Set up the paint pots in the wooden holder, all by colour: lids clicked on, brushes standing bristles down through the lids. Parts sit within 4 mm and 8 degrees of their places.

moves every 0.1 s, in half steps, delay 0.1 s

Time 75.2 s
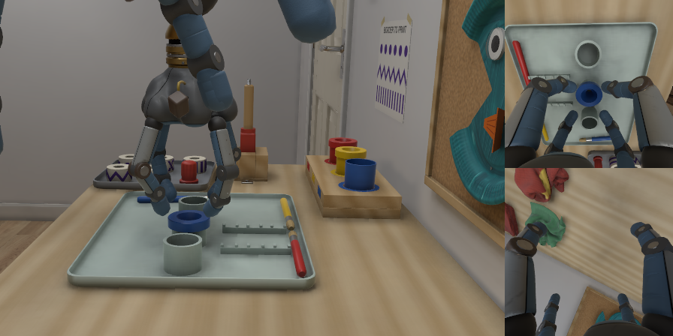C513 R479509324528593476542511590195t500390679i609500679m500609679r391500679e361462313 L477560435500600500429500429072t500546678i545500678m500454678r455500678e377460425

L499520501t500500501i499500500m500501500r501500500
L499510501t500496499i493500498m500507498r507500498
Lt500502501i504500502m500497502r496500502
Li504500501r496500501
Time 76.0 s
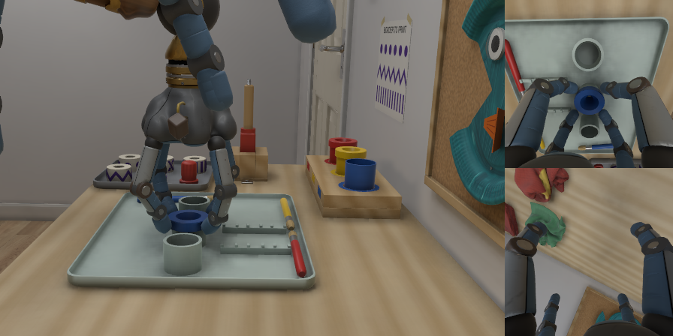C513 R479509324528593476542511590195t500390679i609500679m500609679r391500679e361462313 L477565435500600500429500429064t500542678i541500679m500458679r459500679e378461427

Lt500496500i496500500m500505500r504500500
Lt500499500i499500500m500501500r501500500
Lt500496498i492500497m500507497r508500497
Lt500491496i486500494m500514494r514500494
Lt500488495i482500492m500517493r518500493
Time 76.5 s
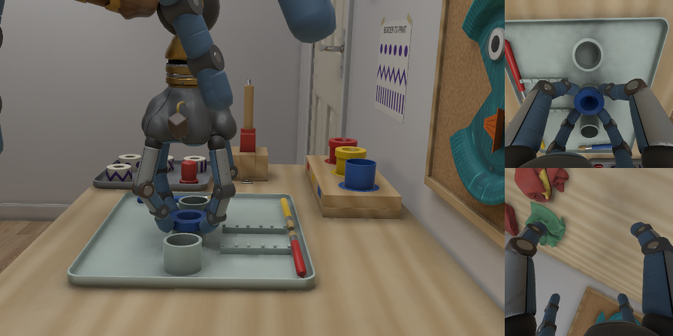C513 R479509324528593476542511590195t500390679i609500679m500609679r391500679e361462313 L477565435500600500429500429056t500538679i537500679m500462678r462500679e378461427

Lr517500493
hold
hold
L499470501
L501438504i484501493
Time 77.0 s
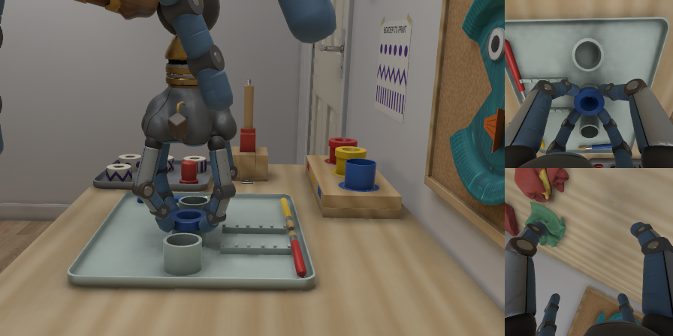C513 R479509324528593476542511590195t500390679i609500679m500609679r391500679e361462313 L477565435500600500429500429055t500537678i537500678m500463678r462500678e378461427

L514420511
L533418527
L560444545
L581476560e591498508
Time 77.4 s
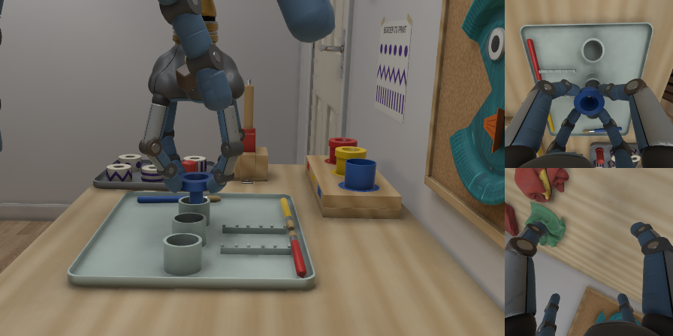C513 R479509324528593476542511590195t500390679i609500679m500609679r391500679e361462313 L480549437501600500429500430055t500537678i536500678m500463678r462500678e379458423

L590492569e602498516
L591492567
L588492567
L587492566
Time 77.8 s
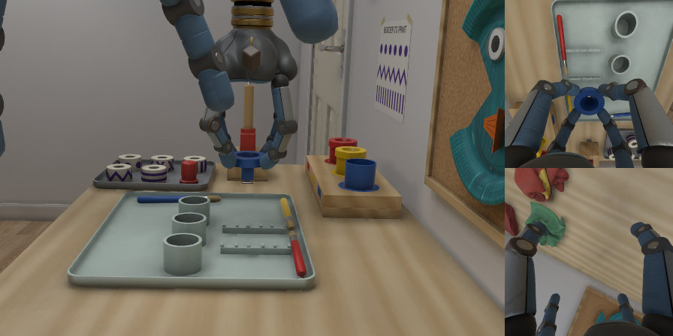C513 R480509324528593476542511590195t500390679i609500679m500609679r391500679e361462313 L500545451499600500429500429055t500537678i536500678m500463678r462500678e400458427

L587492563
L588492564
L590492566e599474542
L590492566e599470547
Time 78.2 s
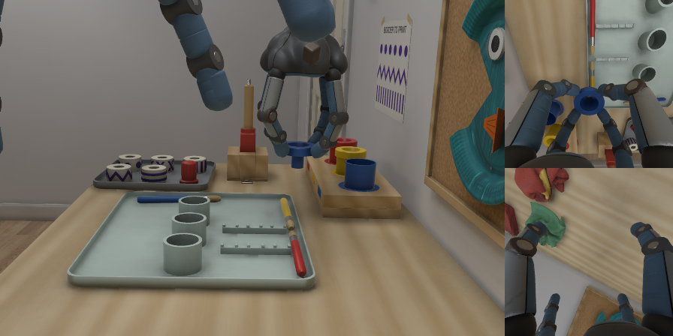C513 R479509324528593476542511590195t500390679i609500679m500609679r391500679e361462313 L519544465499600500429499429055t500537678i536500678m500463678r462500678e422455435

L590492563e598468557
L584496563e591468564
L568502550
L548510536
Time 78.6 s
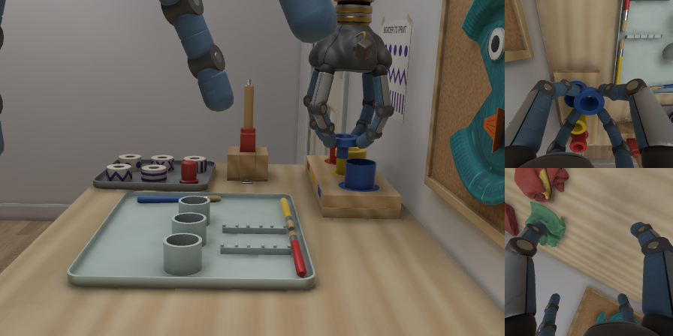C513 R479509324528593476542511590195t500390679i609500679m500609679r391500679e361462313 L539543479499600500429499429055t500537678i536500678m500463678r462500678e443448448

L523506517
L504502504
hold
hold
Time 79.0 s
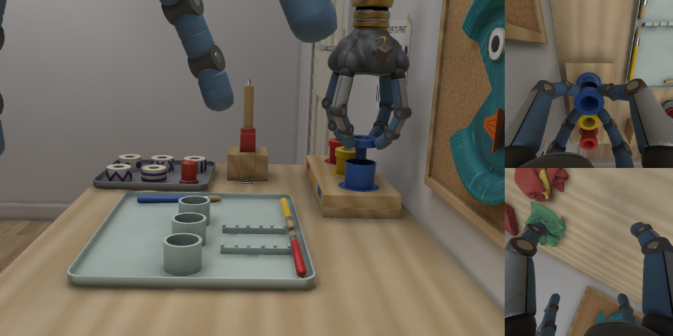C513 R479509325528593476542511590195t500390679i609500679m500609679r391500679e361462313 L546545484500600500429500430055t500537678i536500678m500463678r462500678e450446454

hold
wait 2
L497498503
hold
hold
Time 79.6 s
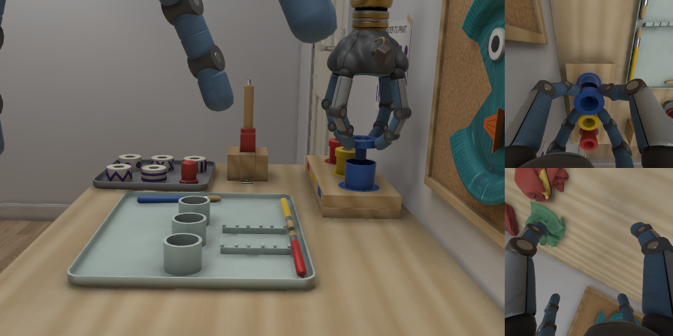C513 R479509324528593476542511590195t500390679i609500679m500609679r391500679e361462313 L546545484500600500429500429055t500537678i536500678m500463678r462500678e449446454

hold
hold
L500508500
L501518499
L500528500
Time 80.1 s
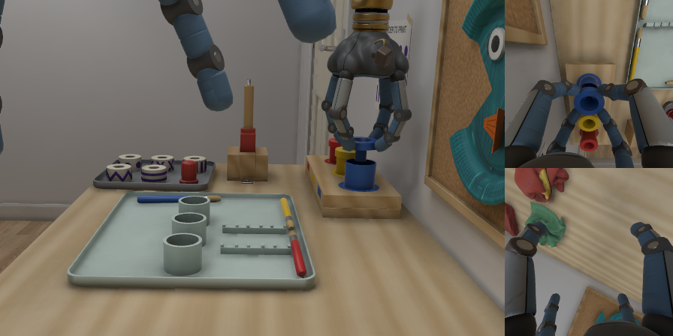C513 R479509324528593476542511590195t500390679i609500679m500609679r391500679e361462313 L546546483500600500429500429055t500537678i536500678m500463678r462500678e449446454

L499534501
L497534500
L499530501
L499516501
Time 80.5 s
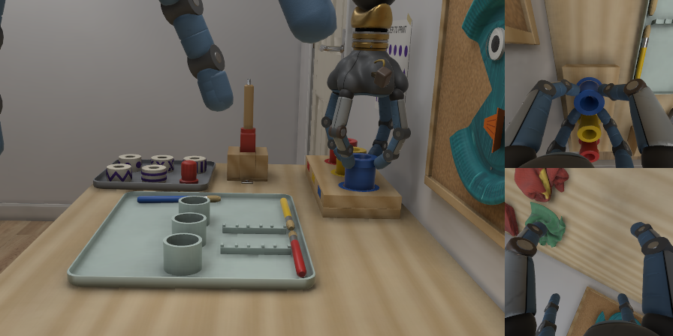C513 R479509324528593476542511590195t500390679i609500679m500609679r391500679e361462313 L546554483500600500429500429055t500537678i536500678m500463678r462500678e451447458

L497504503
hold
hold
L497514503t500481491i473502487m501526487r528501486
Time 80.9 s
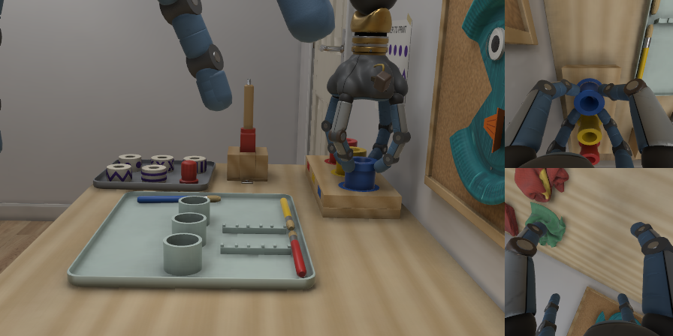C513 R479509324528593476542511590195t500390679i609500679m500609679r391500679e361462313 L546554483500600500429500429055t500537678i536500678m500463678r462500678e451448460

L497522503t500470484i459501476m501540477r542500475
L496528501t500469483i457500473m500543474r544500473
L496532501
L497534503r543500474
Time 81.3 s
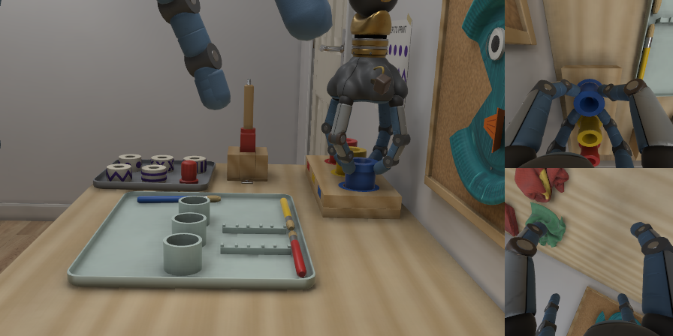C513 R479509324528593476542511590195t500390679i609500679m500609679r391500679e361462313 L547555483500600500429500430053t500536677i535500677m500464677r463500677e452447461

L496530504
L496516504
L496500504
L496488501e496496484
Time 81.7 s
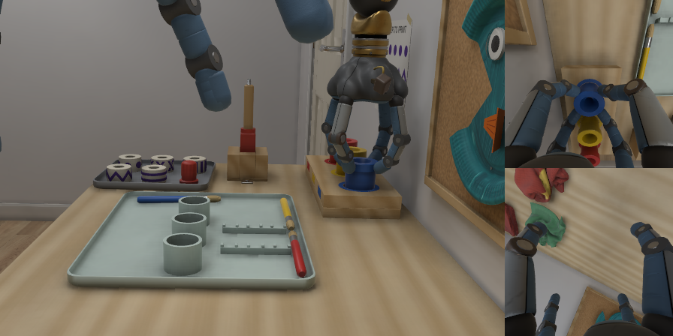C513 R479509324528593476542511590195t500390679i609500679m500609679r391500679e361462313 L547555483500600500429500430053t500536677i535499677m499464677r463500677e452447462

L496480501
L496474501
L496478504499500499500
L496488510489500500500
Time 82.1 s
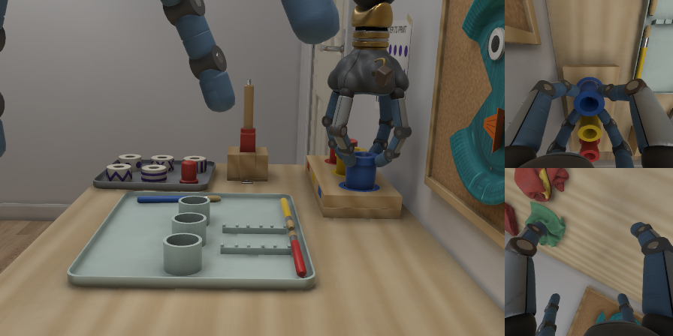C513 R479509324528593476542511590195t500390679i609500679m500609679r391500679e361462313 L547552483500600500429500430053t500536677i535499677m499464677r463500677e451447458

L499498516480500500500
L500502514484500499500
hold
hold
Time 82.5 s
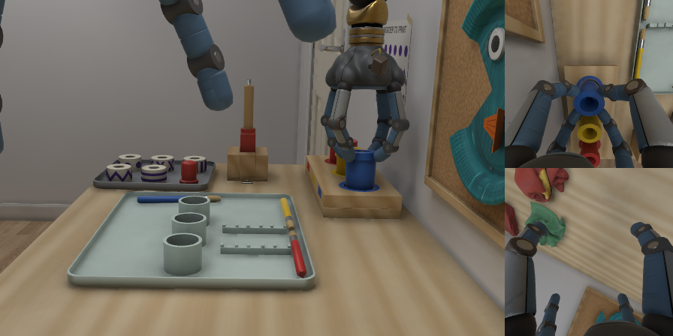C513 R479509324528593476542511590195t500390679i609500679m500609679r391500679e361462313 L547551485501599490429493430053t500536677i535499677m499464677r463500677e452447460

hold
hold
hold
hold
L496500501
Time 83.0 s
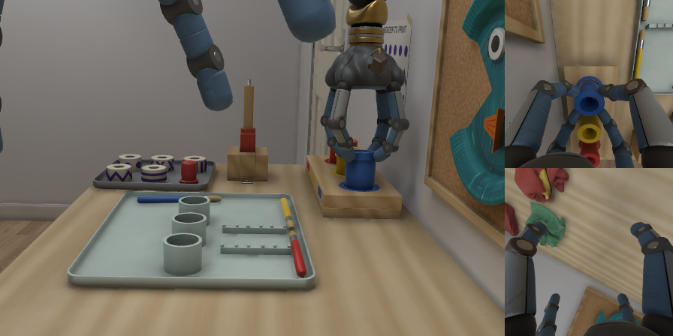C513 R479509324528593476542511590195t500390679i609500679m500609679r391500679e361462313 L546551485501599490429493430053t500536677i535499677m499464677r463500677e452447460

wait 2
L497498503
hold
L499500499506500500500
L499500490517500500500
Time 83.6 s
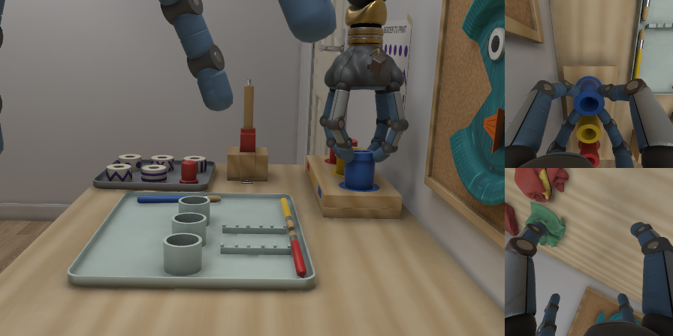C513 R479509324528593476542511590195t500390679i609500679m500609679r391500679e361462313 L546551485501599490429493430053t500536677i535499677m499464677r463500677e452447460

L497506489518500501500
L497514494
L499516501503500500500
L500512503
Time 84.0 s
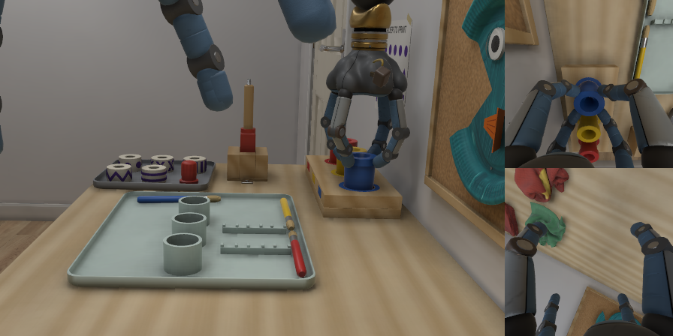C513 R479509324528593476542511590195t500390679i609500679m500609679r391500679e361462313 L546553483500600500429500430053t500536677i535499677m499464677r463500677e450448459

L497506503t500484493i477501489m501524489r524499489
Lt500499500i499500500m500501500r501500500
L496502501t500501500i501500500m500499500r499500500
Lt500501500i501500500m500499500r499500500
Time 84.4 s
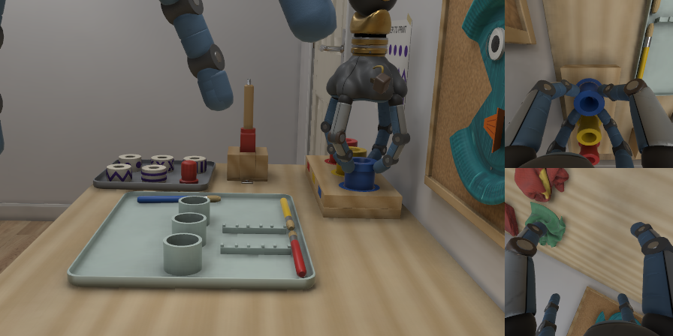C513 R479509324528593476542511590195t500390679i609500679m500609679r391500679e361462313 L546555483500600501429500430055t500537678i536499677m499463678r462500678e451448459

L497502503t500502499i501500499m500499499r499500499
Lt500502500i502500500m500499500r498500500
Lt500508500i509501500m500492500r493500500
Lt500508501i509501501m501491501r492500501
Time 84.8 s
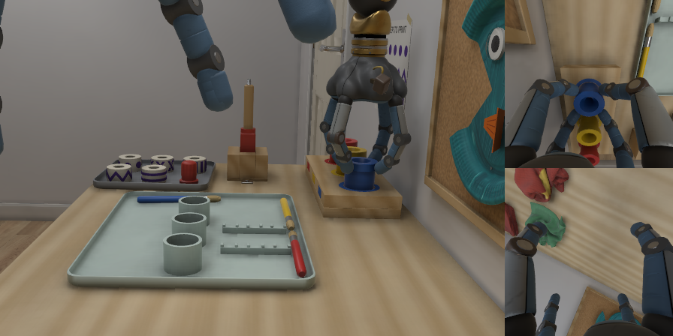C513 R479509324528593476542511590195t500390679i609500679m500609679r391500679e361462313 L546555483500600501429500430060t500540677i539499677m499461677r460500677e451448460

Lt500506501m501493501r494500501
Li503500501
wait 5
L499498501
hold
hold
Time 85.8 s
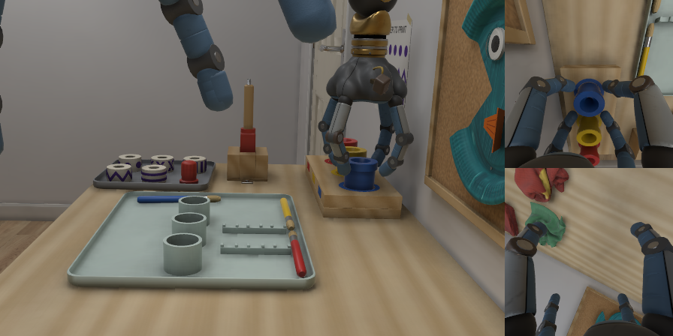C513 R479509324528593476542511590195t500390679i609500679m500609679r391500679e361462313 L546555483500600500429500430076t500548678i548500678m500452679r452500679e451448460

hold
L494474494
L489452483t500498500i498500500m500502500r502500500e488490463
L477450455t500493500i493500500m500508500r508500500e474492446
L463462427500498500500t500489500i489500500m500511500r511500500e460498441
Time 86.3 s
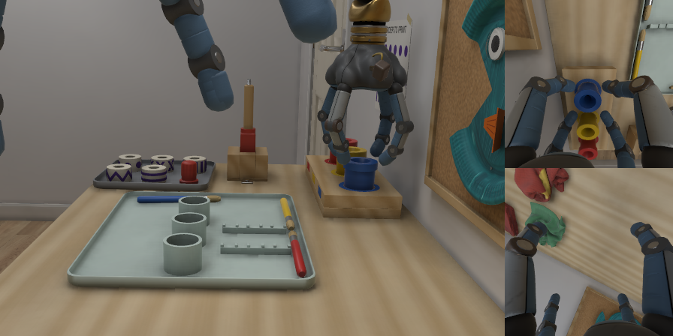C513 R479509325528593476542511590195t500390679i609500679m500609679r391500679e361462313 L545549480501600500429500430073t500546678i547500678m500453679r453500679e449447455

L457478413t500489500i489500500m500512500r512500500e454502444
L457494410t500489500i489500500m500512500r512500500e457502452
L455500411t500498500i499500500m500501500r501500500
L455500411t500492497i487500495m500513495r513500495
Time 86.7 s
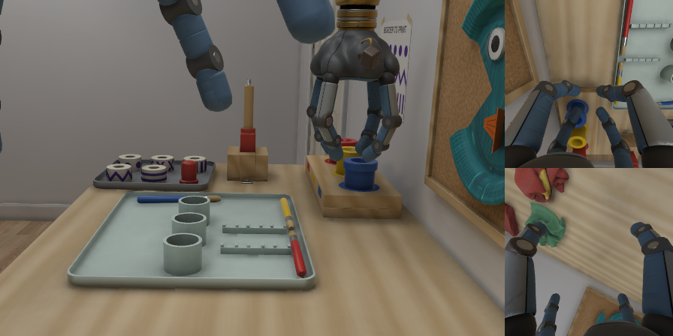C513 R479509324528593476542511590195t500390679i609500679m500609679r391500679e361462313 L536545460501600500430501429045t500532679i534500679m500467679r467500679e437448441

L454500410t500498500i498500500m500503500r503500500
L455500411t500498501i498500501m500503501r503500501e463494464
L455500411t500499502i500500502m500500502
L457498410t500494497i491500496m500509496r509500496
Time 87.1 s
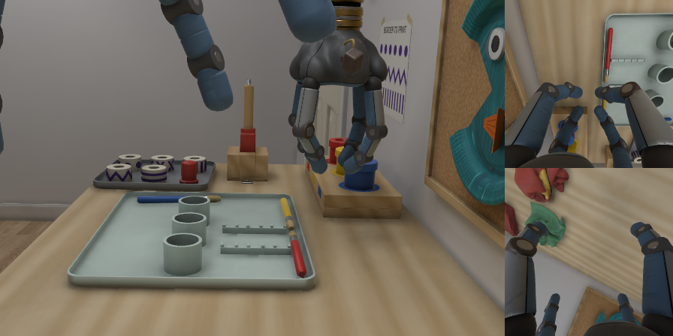C513 R479509324528593476542511590195t500390679i609500679m500609679r391500679e361462313 L526545440501600500430501429039t500529678i530500678m500471679r471500679e426449432

L455502411t500481490i473500485m500528485r528500485
L457510415t500498499i498500499m500503499r503500499
L467522434t500494498i492500497m500508496r508500496e487494487
L477530455499498501500t500511506i514500508m500485508r485499508
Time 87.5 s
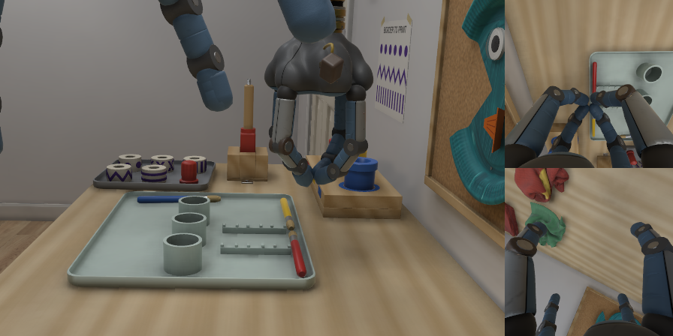C513 R479509324528593476542511590195t500390679i609500679m500609679r391500679e361462313 L517547420501600501430501429015t500519674i517500672m500485673r485500673e416449426

L486536472
L490538485
L493538493i504500502r495500502
L494534497
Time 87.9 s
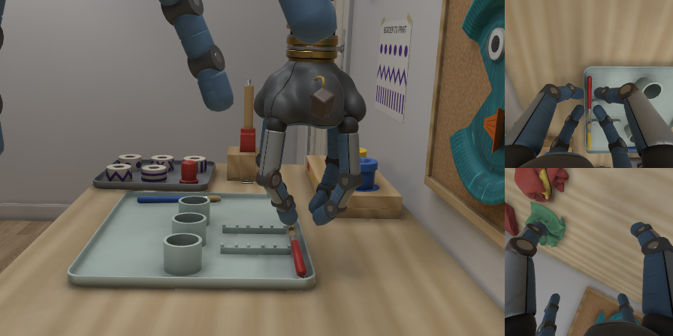C513 R479509324528593476542511590195t500390679i609500679m500609679r391500679e361462313 L515556414500600501430500428034t500528679i527500678m500474679r474500679e416449426

L496520501m500499500
hold
hold
hold
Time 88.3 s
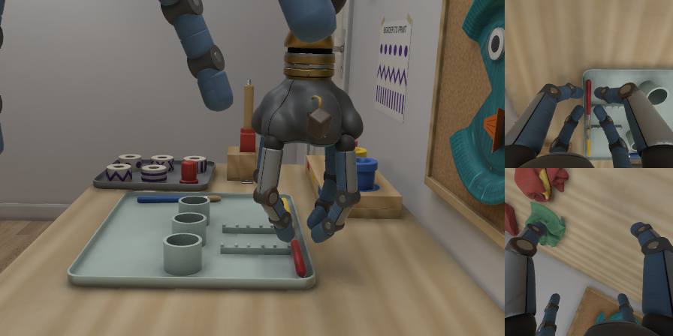C513 R479509324528593476542511590195t500390679i609500679m500609679r391500679e361462313 L514560413500600500430500428036t500528679i528500679m500473679r472500679e418451428

L500498503
hold
hold
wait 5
L494510500500500486500t500495500i495500500m500505500r505500500
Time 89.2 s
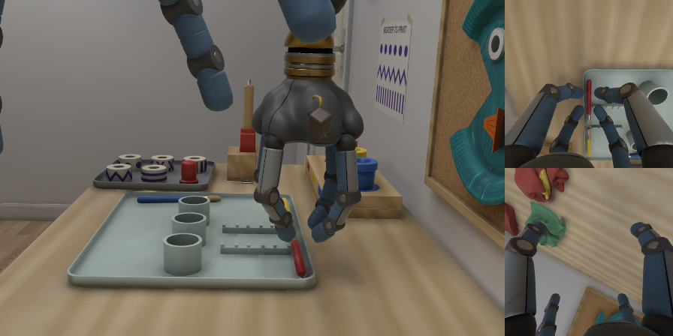C513 R479509324528593476542511590195t500390679i609500679m500609679r391500679e361462313 L514560413500600500430500428036t500528679i528500679m500473679r472500679e418451428

L489520500500502472500
L486526500498502465500t500495500i495500500m500505500r505500500e415542503
L489526500498500465500t500497499i495500498m500505498r505500498
L492524503500500475500t500499500i499500500m500501500r501500500
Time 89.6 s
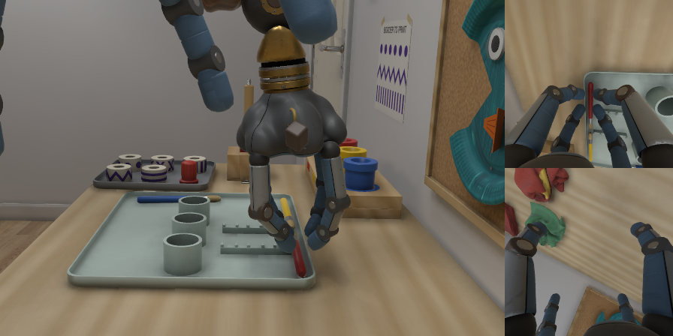C513 R479509324528593476542511590195t500390679i609500679m500609679r391500679e361462313 L513564413517599500431512429026t500523679i523500679m500477679r477500679e404457428

L496520504500500486500
L499520501
L499520501
L497510503
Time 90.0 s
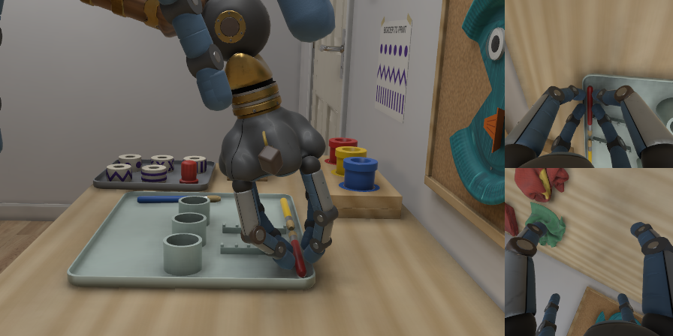C513 R479509324528593476542511590195t500390679i609500679m500609679r391500679e361462313 L513569413529596500433521429024t500522679i522500679m500478679r478500679e397462431

Lt500497500i498500501m500502501r503500500
L497504503t500495500i496500501m500504501r506500500
Lt500495500i495500500m500505500
Lt500498499i497500498m500503498r504500498
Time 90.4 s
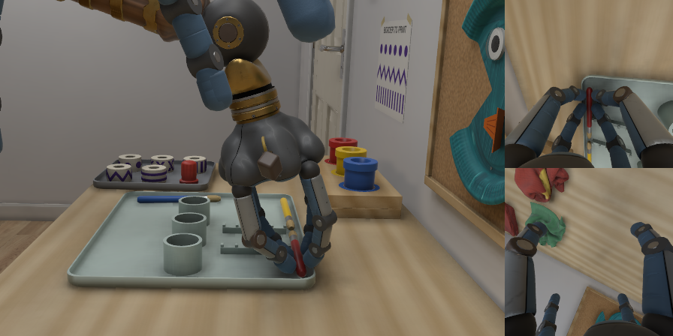C513 R479509324528593476542511590195t500390679i609500679m500609679r391500679e361462313 L513569413530595500433521429019t500519679i520500679m500481679r480500679e397462431

Lt500495497i492500496m500507496r508500496
Lt500495498i493500497m500507497r508500496
hold
hold
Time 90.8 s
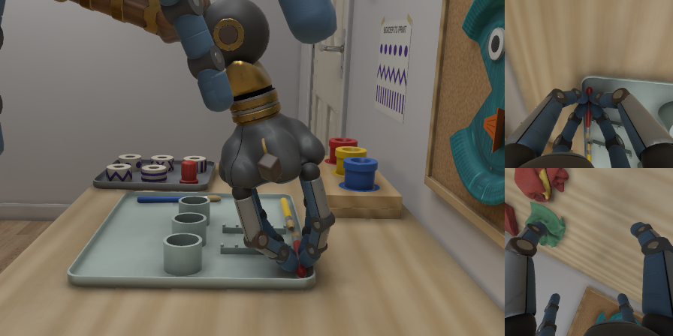C513 R479509324528593476542511590195t500390679i609500679m500609679r391500679e361462313 L513570413530595500433521429009t500514677i514499677m502486677r486501678e397462431

Lt500498499
hold
hold
L497502500500504500500
L494502497500506500500
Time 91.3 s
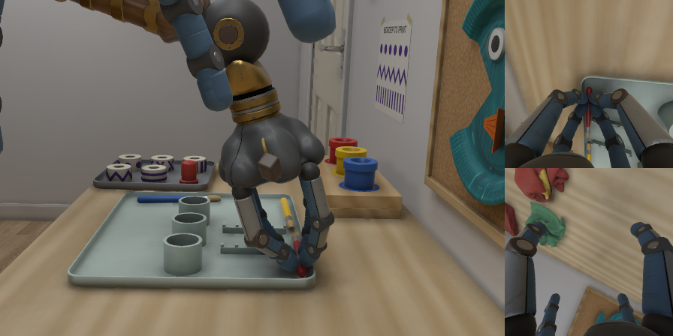C513 R479509324528593476542511590195t500390679i609500679m500609679r391500679e361462313 L513570413530595500433521429008t500514677i514499677m502486677r486502677e397462431

L491502494500510500500
L491502492500514500500
L489502489500516500500
L486502489499516501500
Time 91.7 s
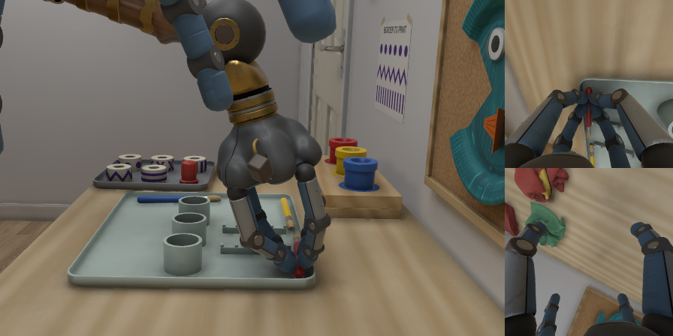C513 R479509324528593476542511590195t500390679i609500679m500609679r391500679e361462313 L512570411530595498428521434008t500513677i514498677m502486677r486502677e396463432

L487502490500514503500t500503502i502502502m498498502r498498502
L490502493501510501500t500506502i506502502m498494502r493497502
L493500499500506500500t500510501i511503501m498489501r488497501
Lt500507500r491499500
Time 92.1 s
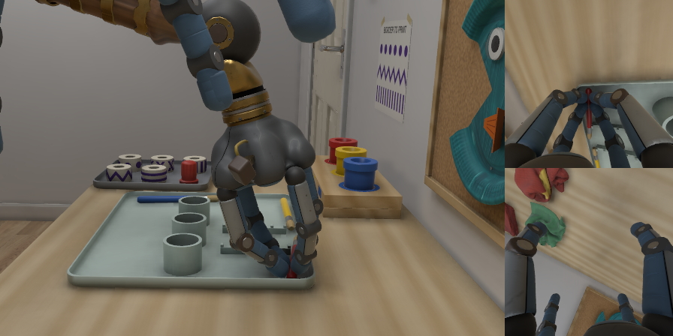C513 R479509324528593476542511590195t500390679i609500679m500609679r391500679e361462313 L510570408529596496422521441013t500516679i516499679m500484679r484500679e394464433

Lt500506500i504500500m500496500r496500500
L499500501500500503500t500504501r500501500
L501500501500500511500
L506500500503500520500
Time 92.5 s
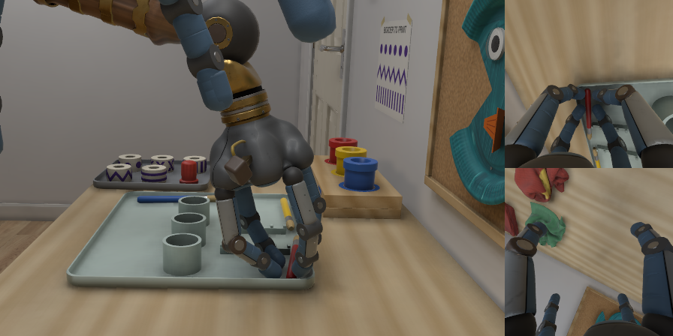C513 R479509324528593476542511590195t500390679i609500679m500609679r391500679e361462313 L510570408529596495421521442027t500523678i524500679m500476679r477499679e394464433

L507502501504500521500
L504500501503500520500
Lt500502501
L500500503t500501501
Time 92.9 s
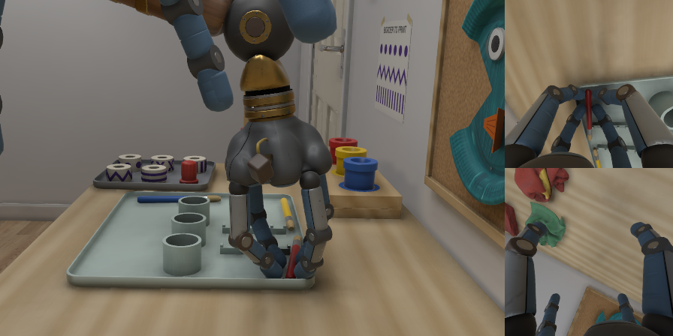C513 R479509324528593476542511590195t500390679i609500679m500609679r391500679e361462313 L510570408514599497419510443026t500524679i524500679m499479678r477500679e407459431

Lt500499500m501497502
L500498503500500500500m501496502
Lm502496502
hold
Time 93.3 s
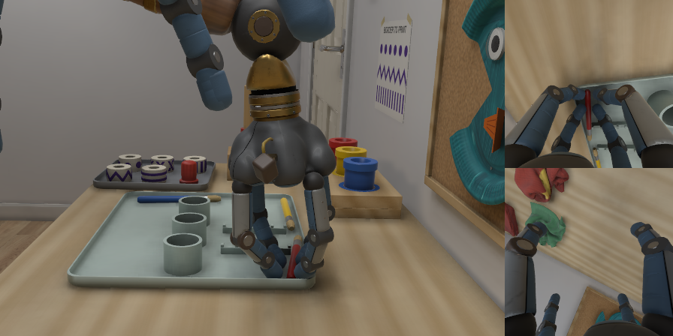C513 R479509324528593476542511590195t500390679i609500679m500609679r391500679e361462313 L510571408512599498419509443026t500524679i524500679m499478678r477500679e408458431

hold
hold
hold
hold
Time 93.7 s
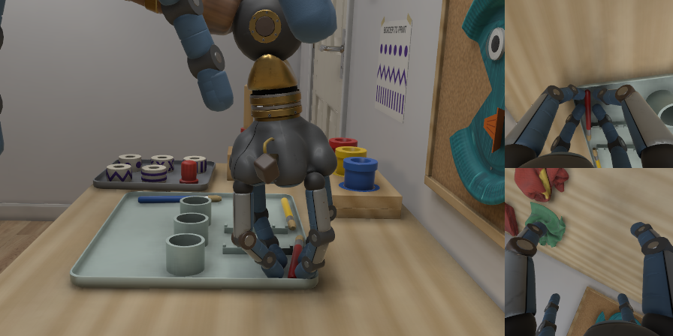C513 R479509324528593476542511590195t500390679i609500679m500609679r391500679e361462313 L511571408512599498419509443028t500524679i524500679m500476679r477500679e408458431

hold
hold
Lm500499500
hold
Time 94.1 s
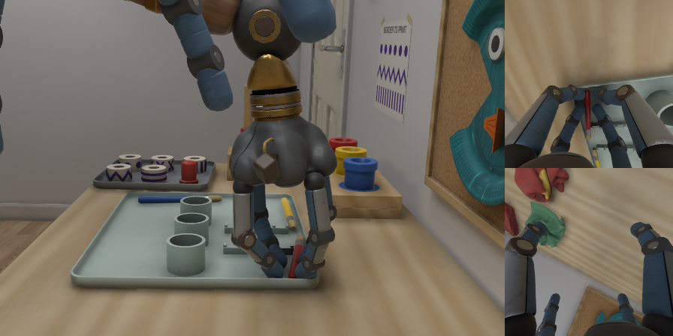C513 R479509324528593476542511590195t500390679i609500679m500609679r391500679e361462313 L511571408513599498419509443028t500524679i524500679m500476680r477500679e408458431

L500498506500498503500
L504498510501496504500
L506500508501496504500m500501500
L503502506500498503500
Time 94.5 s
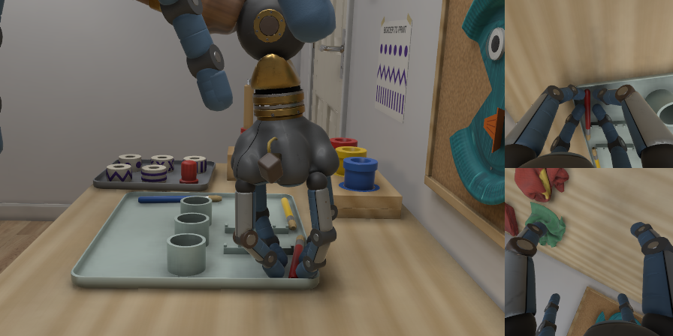C513 R479509324528593476542511590195t500390679i609500679m500609679r391500679e361462313 L511571409511599498419508441028t500524679i524500679m500476679r477500679e410458431

L500502503500500503500
Lm500499500
hold
Lt500499500i498500500m500501500r501500500
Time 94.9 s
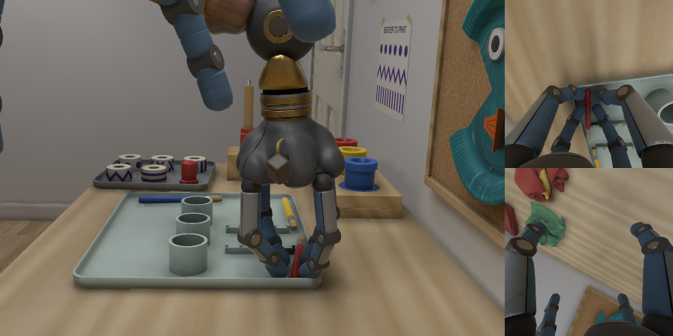C513 R479509324528593476542511590195t500390679i609500679m500609679r391500679e361462313 L512571409509600499420506441026t500523679i524500679m500477679r477500679e413457432

Lt500496500i495500500m500504500r504500500
Lt500496500
Lt500500499i498500499m500502499r502500499
Lt500498498i494500496m500505497r504500497
Li494500496m500505496r504500497
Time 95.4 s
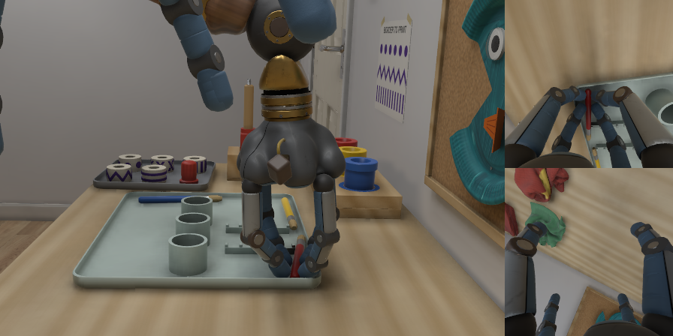C513 R479509324528593476542511590195t500390679i609500679m500609679r391500679e361462313 L512571409509600499420506441020t500520678i521500679m500480679r480500678e413457432

Lm500505497r504500498
Lm500503499
Lt500499500
Li500501500m499500500r500499500
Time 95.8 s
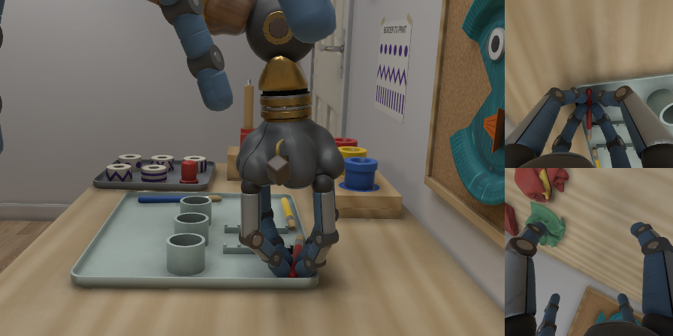C513 R479509324528593476542511590195t500390679i609500679m500609679r391500679e361462313 L512571409509600499420506441016t500518677i517499676m500483676r483500676e413457432

Lm499499500
hold
Lm499500500
L499496501
L499494501
L497490503i499500500m500501500
L497480503t500501500
L497468503
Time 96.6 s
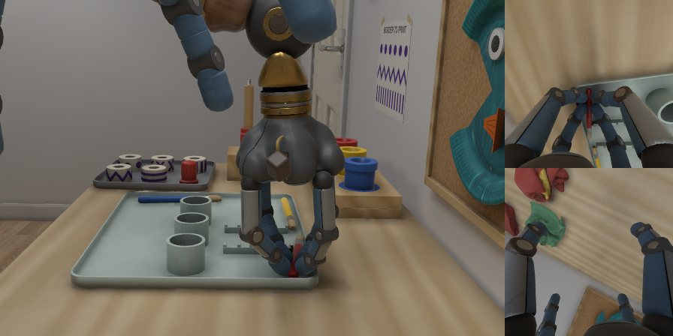C513 R479509324528593476542511590195t500390679i609500679m500609679r391500679e361462313 L512570409509600499420506441015t500518677i517500677m500483677r483500676e412457431

L499462501i500501500e496488484
L499466501e498486484
L499478501t500499500i499500500r501500500
L499492501t500502502i503500503m500496503r496500503
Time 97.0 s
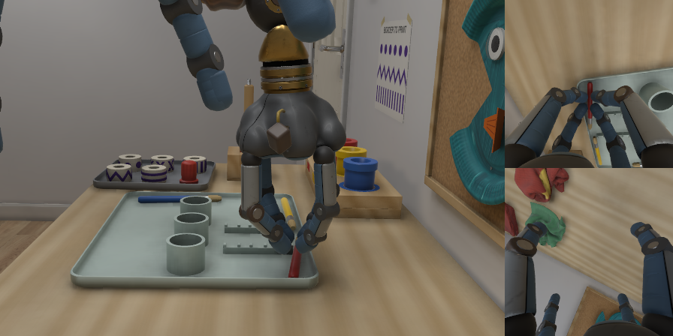C513 R479509324528593476542511590195t500390679i609500679m500609679r391500679e361462313 L512562409509600499420507441016t500519677i516500677m500484676r483500676e409455428

Lt500502502i503500502m500497502r497500502
Lt500498499i497500498m500503499r503500499
L497498503t500499500i500499500m500499500r499500500
Lt500497499i496500499m500503499r503500499
